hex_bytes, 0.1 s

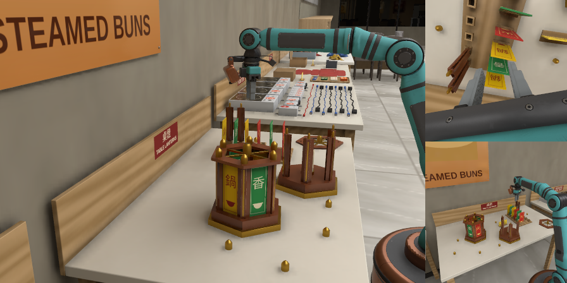R 152 323 1676, 0 100 -1, 19 -1 -98, 38. Camera 580, 0 29 96, 100 0 0

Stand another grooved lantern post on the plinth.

7AD6FE81C800801937A77
